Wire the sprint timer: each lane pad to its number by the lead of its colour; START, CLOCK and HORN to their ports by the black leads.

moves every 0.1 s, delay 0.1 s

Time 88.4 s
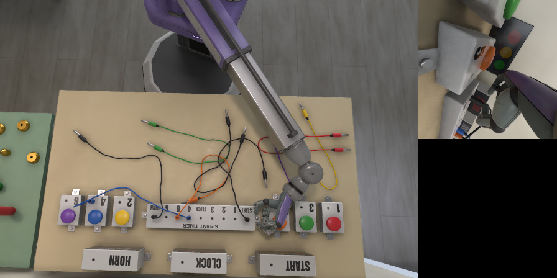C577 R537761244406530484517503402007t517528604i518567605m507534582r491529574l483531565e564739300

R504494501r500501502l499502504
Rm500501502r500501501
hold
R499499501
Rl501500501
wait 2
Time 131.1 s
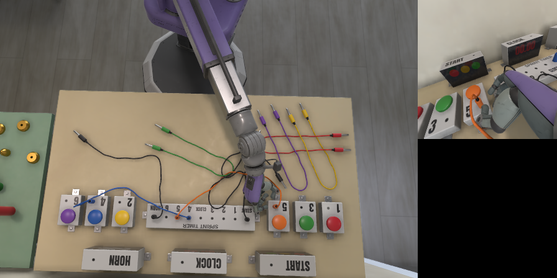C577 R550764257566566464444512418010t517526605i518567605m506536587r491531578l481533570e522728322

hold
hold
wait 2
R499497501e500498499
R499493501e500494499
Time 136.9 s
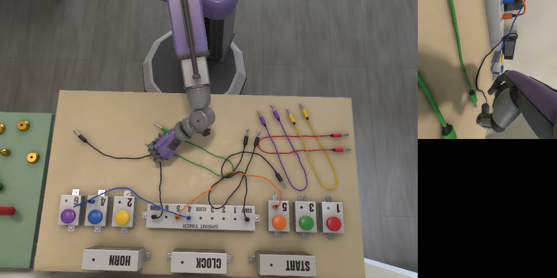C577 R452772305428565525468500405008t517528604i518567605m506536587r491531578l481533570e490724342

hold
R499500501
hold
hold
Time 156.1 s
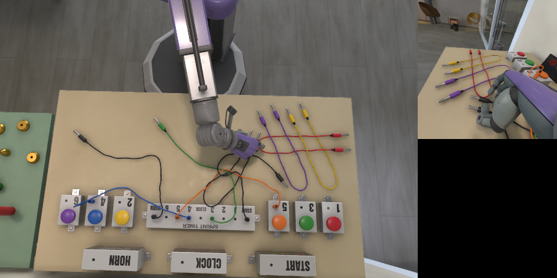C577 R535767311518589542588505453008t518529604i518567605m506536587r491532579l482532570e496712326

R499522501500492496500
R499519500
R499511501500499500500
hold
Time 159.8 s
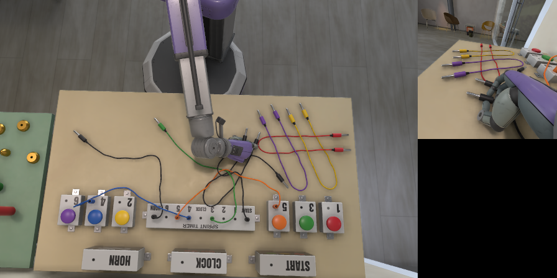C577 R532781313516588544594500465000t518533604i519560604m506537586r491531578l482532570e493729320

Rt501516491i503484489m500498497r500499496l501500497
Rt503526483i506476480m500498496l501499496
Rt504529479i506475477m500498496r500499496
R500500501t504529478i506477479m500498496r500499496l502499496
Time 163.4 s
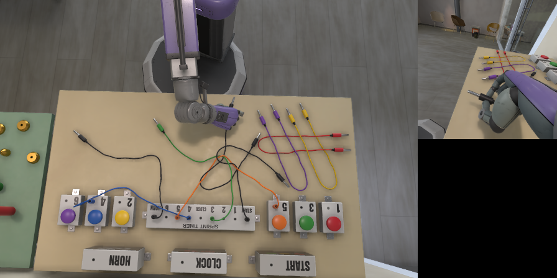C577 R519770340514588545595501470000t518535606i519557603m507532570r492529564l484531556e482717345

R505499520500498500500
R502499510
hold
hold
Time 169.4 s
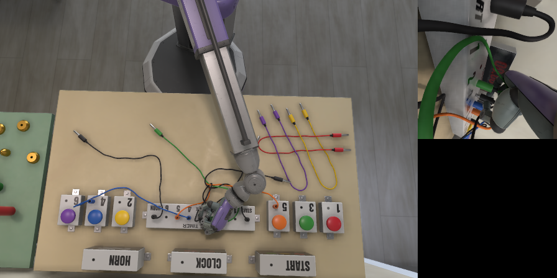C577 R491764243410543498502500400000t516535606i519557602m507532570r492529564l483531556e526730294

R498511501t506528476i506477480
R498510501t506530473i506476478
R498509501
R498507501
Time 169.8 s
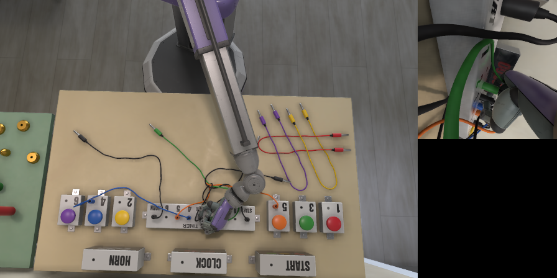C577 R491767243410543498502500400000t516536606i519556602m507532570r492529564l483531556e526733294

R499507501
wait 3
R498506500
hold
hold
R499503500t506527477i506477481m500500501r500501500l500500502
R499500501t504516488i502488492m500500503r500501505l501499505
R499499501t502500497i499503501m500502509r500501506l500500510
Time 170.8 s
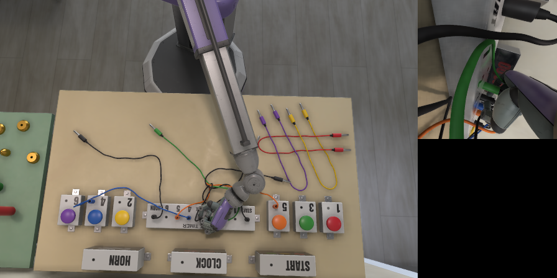C577 R491767244410544498502500400000t515536606i519557602m507533570r492529564l483531556e526733294

Rt501493500i498509503m500502510r499502511
R499500500t501492500i498510503m499503509
R499498500t501492500i498509502m499501505r500500505l500501503
R499495501t501495498i499503500m500501503r500501502l500501502
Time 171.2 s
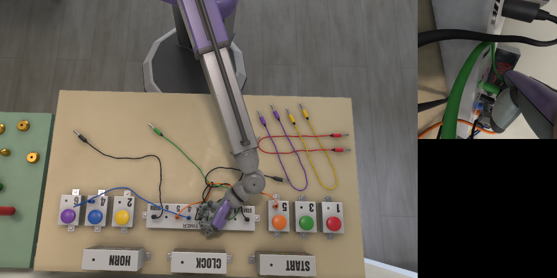C577 R491767243410543498502501400004t517531605i518565605m507535580r491531575l482531566e526733294

R500493501i500499500m500501503l500501505
R501489501t501499499m500501503r500501501l500501504
R503486501t501500500
R508483502t501501500m500501502
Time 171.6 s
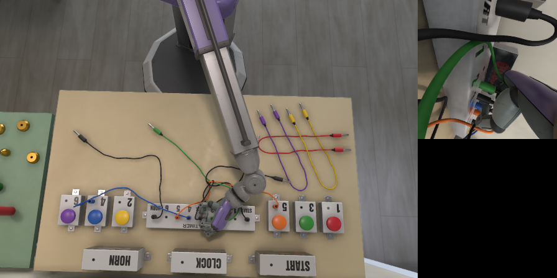C577 R492765243410543498502501400010t518526603i518567605m506536585r491532578l482532570e526731294

R513483501t500502501
R517483501t499503501m500500501
R517486501
R511491501
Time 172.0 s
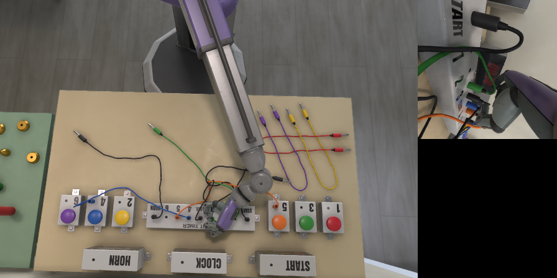C577 R496758244410543498502501400009t518528604i518567605m506536586r491532579l482532570e530725295

hold
R500498501
hold
hold
R498490503499500497500t500496500i500504500
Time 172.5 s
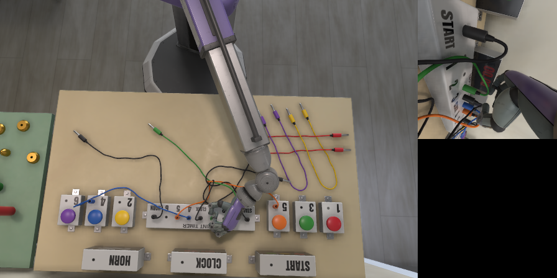C577 R499756244410543498502501400007t517529604i518566605m506536587r491532579l482532570e533723295

R496481507498499494500t499494500i499506500
R489473517498500491500
R482472528498501490500
R474473541497503489500
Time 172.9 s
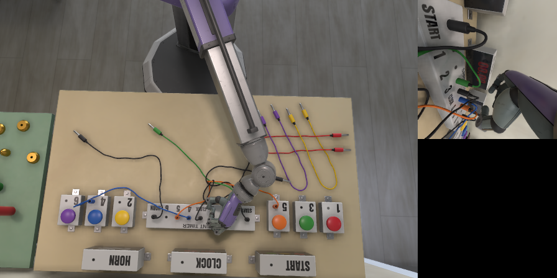C577 R497749248414551497502498400015t517524604i517572606m506536587r491532579l482532570e529716298

R469478552497504489500t500499500
R466484558498506490500
R464490560499508491500
R463494560499509493500
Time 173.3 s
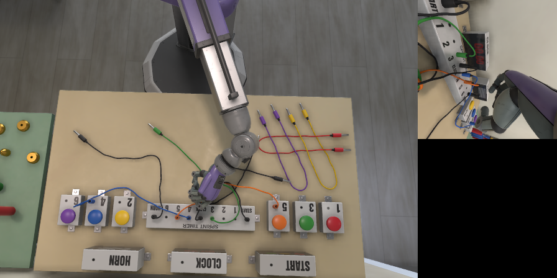C577 R485742268422563500496495400016t517523604i517572606m506536587r491532579l482532570e516704317

R463497560499510494500
R462499561500511494500
R463501560500512495500
R462509555501516495500
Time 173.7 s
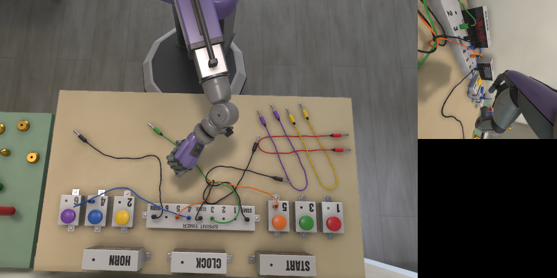C577 R470741292429570509483495402017t517523604i517572606m506536587r491532579l482532570e503700337

R463519549501520496500
R468531543502522497500
R474541541503521499500
R481546533503519500500
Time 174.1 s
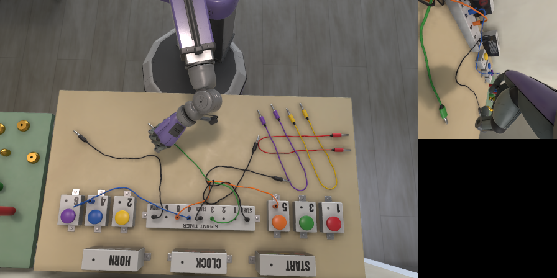C577 R457750312437573527458497409017t517523604i517572606m506536587r491532579l482532570e493703348

R488546525503516501500
R494542513503513501500
R498537505502510501500
R499529500501506500500
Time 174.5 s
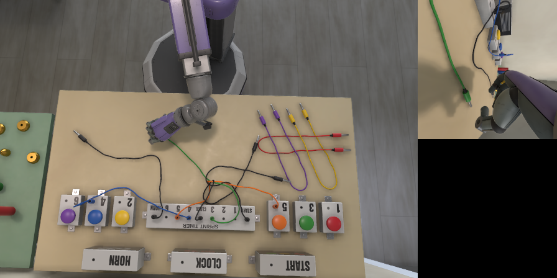C577 R453767321444571541440499420017t517523604i517572606m506536587r491532579l482532570e491717347

R499521499
R499511500500501500500
hold
R500500501
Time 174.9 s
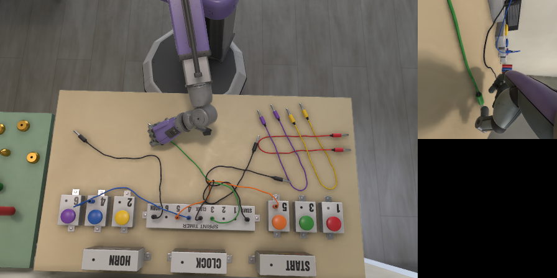C577 R453775321445571544437499422017t517523604i517572606m506536587r491532579l482532570e491725344

hold
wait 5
R498505500t501503500i501496500
R498511500501499500500t501505500i501495500
R498513500i501495500
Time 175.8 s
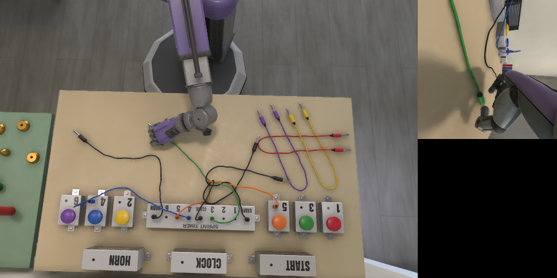C577 R453776320445571544437500422014t517524604i517570606m506536586r491532579l482532570e491726344

R499509500i500495499
R499506500t500502499i500495499
R499503501t500502499i500495499
R499501501t500503500i501495499
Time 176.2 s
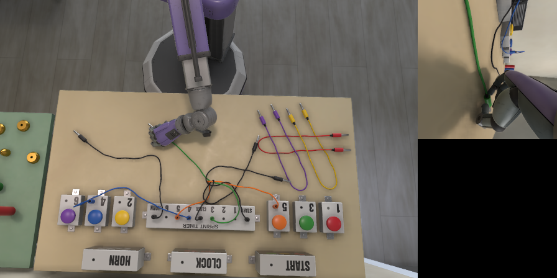C577 R453780320444570544438500422007t518528604i518564605m506536586r491532579l482532570e491730343

Rt500503500i501495499
Rt500504500i501495499
Rt500504500i501496499
Rt500504500i500496499
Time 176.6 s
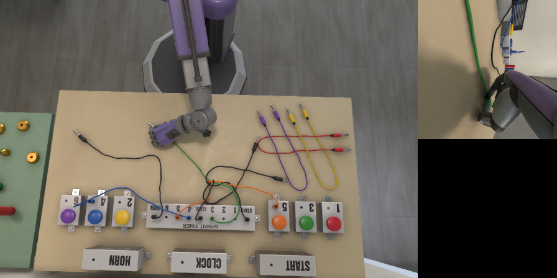C577 R453780320444570544438500422001t517532604i519560604m506536586r491532579l482532570e491730343

Rt501504497i501495497r500499498
R500498501t502515491i503485490m500499496r500499496l501500497
R500493501t504525482i506477480m500498496l501499496
R500487500t503522485i505480484m500498496r500499496
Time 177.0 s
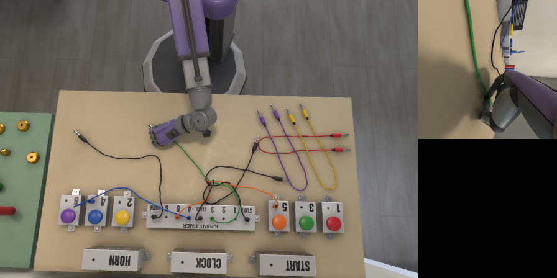C577 R453780320445571544438500422000t518534604i520557603m506535584r491531577l482532568e491730343

R501483499t502518488i503484489m500498496r500499496l502499496
R504480498t501513491i503488493m500498496r500499496l501500496
R505483498t500512491i502489493m500499496r500499496l501500496
Rm500499496r500499496l501499496
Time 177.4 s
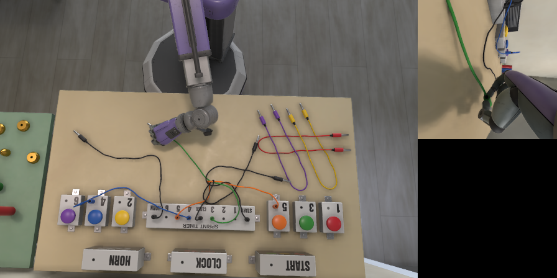C577 R454773320445571544438500422000t518535605i519558603m507533580r492530572l483531563e492725343

R500497500m500499496r500499496l501500496
Rm500499496r500499496l500500497
Rm500499496r500499496l500500498
Rm500500496r500500496l500500498
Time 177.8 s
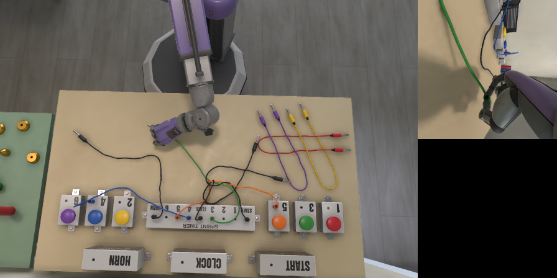C577 R454772319445571544438500422000t517536604i522558604m507532575r492529568l484531558e492723343

hold
Rt502510492m500501498r500500497
R495499502
R486499504
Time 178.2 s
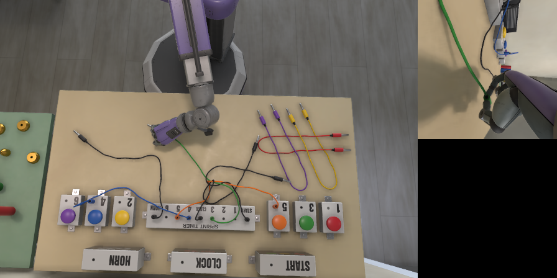C577 R454772319444570544438500422000t518536604i522558604m507532571r492529565l483531556e493723343

R475499507500501499500
R467500510500502499500
R461500512500502500500
R456499513500502501500t502514490i500485490m500500499r500501498
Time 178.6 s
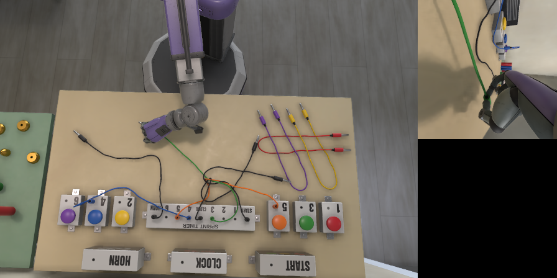C577 R444772322446571545436501423000t518536604i522558604m507533571r492528565l483531556e485722345

R453499514500502501500t502517487i501483487
R453499514499502500500t503519485i502481485
R454500514499502500500t504522482i504479483
R457499513t503525479i505477480
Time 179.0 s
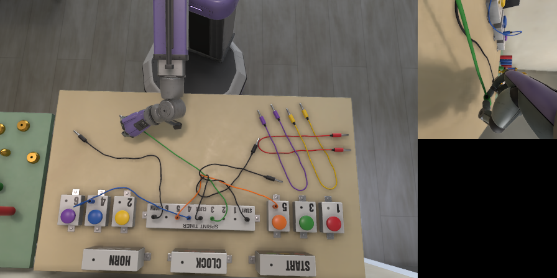C577 R426772327447571547434501425000t519536605i519558603m507533570r492529564l483531556e471722348

R463500511500501501500t503526477i506477479
R470499509500501501500i506477480
R479499506
R490499503
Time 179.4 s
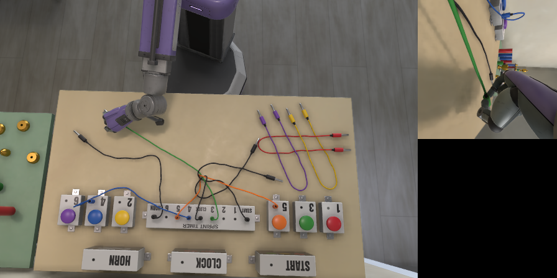C577 R412772331448571548433500426000t522536605i519557603m507532570r492529564l483531556e459722351

Rt500522479i505480484r500500498
Rt499519483i504483488m500499498r500499497l500500498
Rt498515487i503487492
Rt497511490i502490495l500500499
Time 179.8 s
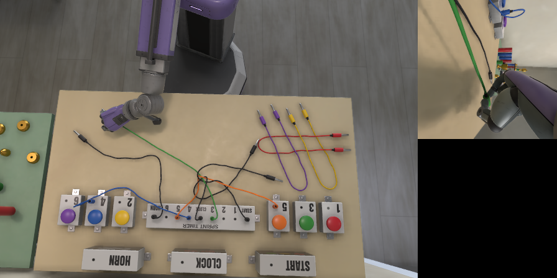C577 R411772331447571548433500426000t522536605i519558603m507532569r492528563l483531555e457722352

R500498501i502489494m500500501l501500501
R503491499498502500500
R508481497497504500500m500501501r499501500l501500502
R515471493495506501500
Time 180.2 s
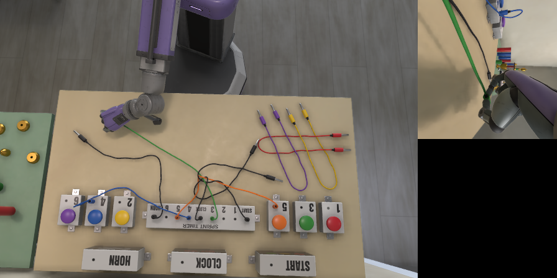C577 R412770331448571547432499427000t518537604i523559604m507532569r493528562l483531554e458721352

R522464489493508502500
R532459485491509503500t501511491i498486491l500500502
R542457482490509503500t502514488i499483488
R549458479489509502500t503517486i500481485r500500499
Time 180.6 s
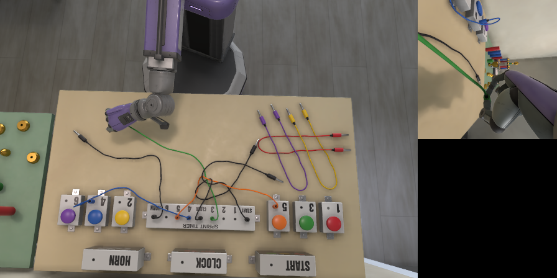C577 R423755326451575545425490435000t517537604i521559604m507532569r492529563l483531556e465711348

R552460477488508502500t504520484i504479483
R554462477488507502500t504522481i505477481
R555462476488506501500t504525477i506475478
R555462476487506500500i506476479
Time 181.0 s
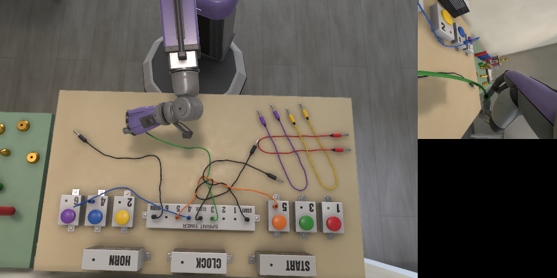C577 R444740317453580537419478446000t518536605i519558604m507532569r492529563l483531556e483699341

R554462476486505500500
R555462477486505500500
R554463477486504500500
R555464476485503499500
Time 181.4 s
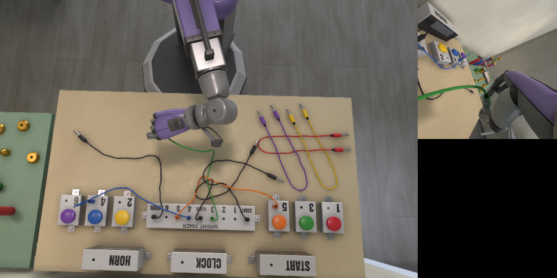C577 R466725307455586525415469457000t519537605i519559604m507532569r492529563l483531556e501688335

R556467476485502498500
R558474475484501497500
R560483473483501496500
R561497473482500495500
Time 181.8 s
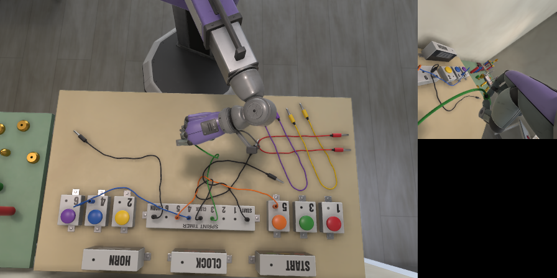C577 R489714297458591507414463466000t519537605i519559604m507532569r492529563l483531556e519678330

R561509472482499494500
R559519472483498493500
R558524472484498492500
R557526473484498490500
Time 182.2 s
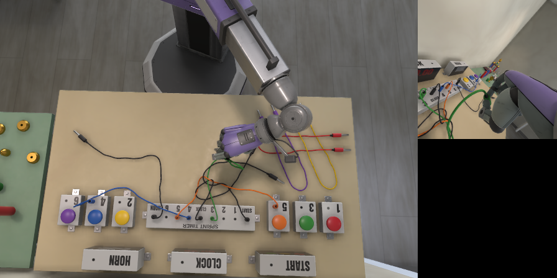C577 R513718285465593485411463474000t519537605i519559604m507532569r492529563l483531556e539680325

R556527473484497489500
R556528473483496489500
R556529473484495488500
R556529473484494486500
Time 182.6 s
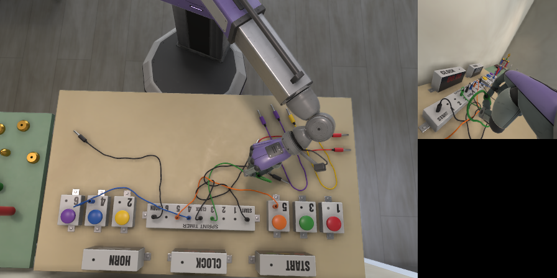C577 R536729274479591464407470479000t519537605i519559604m507532569r492529563l483531556e555688322

R555528473485494485500
R554529473485494484500
R552530474486493483500
R545531478487493483500
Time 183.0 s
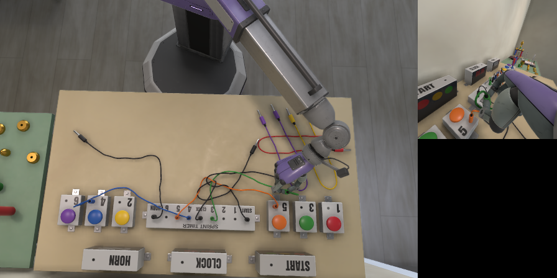C577 R559740262499584445404484476000t519537605i519559604m507532569r492529563l483531556e568699319

R538533482489493484500
R528531486491494486500t504528476i507473475
R520529489494495489500
R513524493
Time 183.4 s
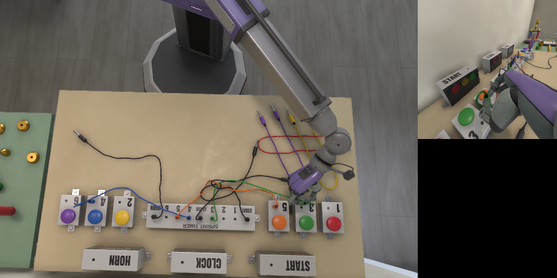C577 R574752255520574435405499470000t519537605i519559604m507532569r492529563l483531556e574711317

R509519495499498497500
R504510498t503526477i506474477
Rt503523481i506477481r500500498l501500499
Rt502519485i505480485m500499498r500499497l501500498
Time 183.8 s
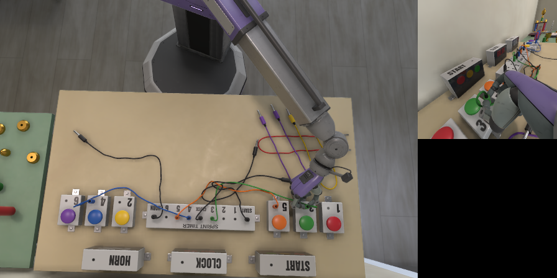C577 R578759253524572435405503468000t518537605i519559604m507532569r492529563l483531556e575718316

Rt501515489i503483489
R500499500t501514490i503484490m500500499r500500499l501500500
Rm500501501l501500502
hold
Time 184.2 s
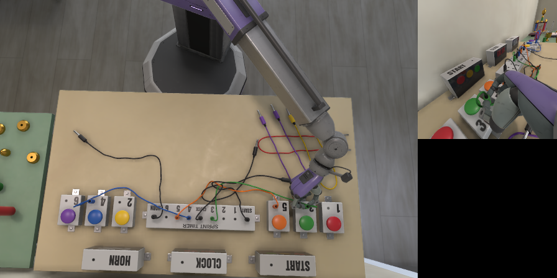C577 R578759253524572435405503467000t518536605i520558604m507532568r493528562l483531554e575718316

hold
Rr499501500l500500502
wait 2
R499500500500500497500
R499501500501500494500
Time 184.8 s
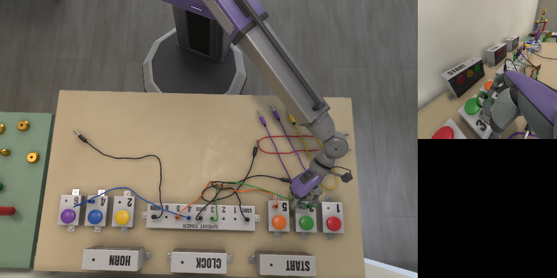C577 R578759253524572435405503467000t518536605i520558604m507532569r492529563l483531556e575718316

R499502500503500492500
R500502500503500492500
R500502500
R499502501
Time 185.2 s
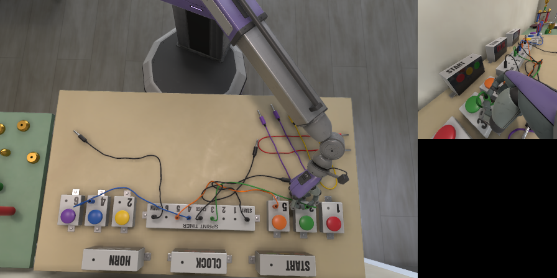C577 R578760253531571437406512468000t518536605i520558604m507532569r492529563l482531556e573717315

R499503501
R499504501
R500504500
R500503500
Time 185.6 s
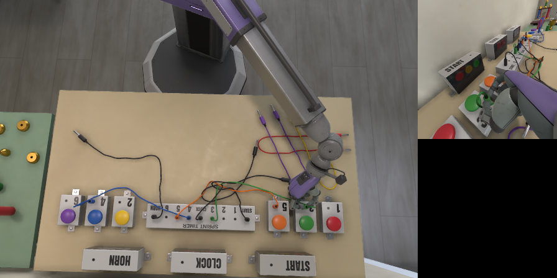C577 R578761253532571437406514468000t518536605i520558604m507532569r492529563l482531556e572718315

R499502500
R499500501
hold
hold
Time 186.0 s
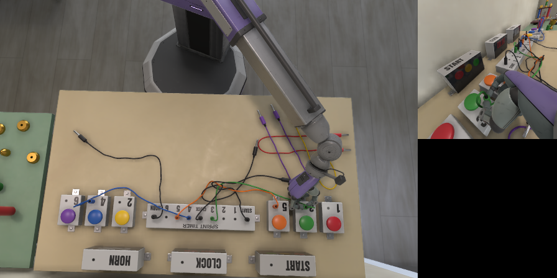C577 R578763253532571437406514468000t518536605i520558604m507532569r492529563l482531556e572719315

hold
R499501500
R499504500
R499506500
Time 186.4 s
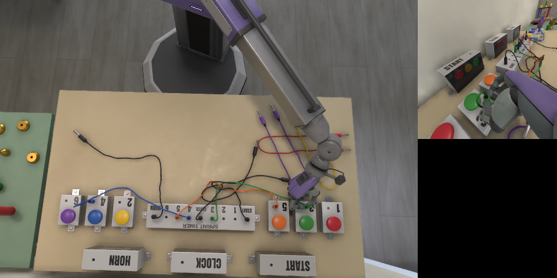C577 R578763253532571437406514468000t518536605i520558604m507532569r492529563l482531556e572719315

R500507500
R500509500t502518488i503482488
R500510499t502521485i504480485
R499510500t503523483i505478482
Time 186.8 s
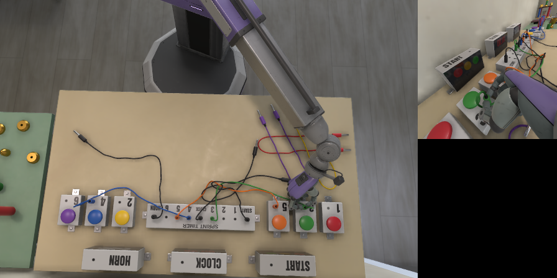C577 R578766252532571437406514468000t518536605i520558604m507532569r492529563l482531556e572722315

R500511500t504526479i506476479
R500511499t504528477i507475477
R500510499t504529475i507474475
R500509499i507474476
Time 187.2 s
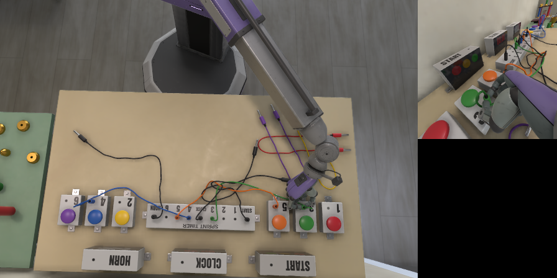C577 R578769252532571437406513468000t519536605i519558603m507532569r492529563l482531556e573724314

R500509499
hold
hold
R500508499
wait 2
R500504500t502527479i506476481m500500502r500500501l501500502
R499500500t500515489i503487492m500501508r500501504l501500506
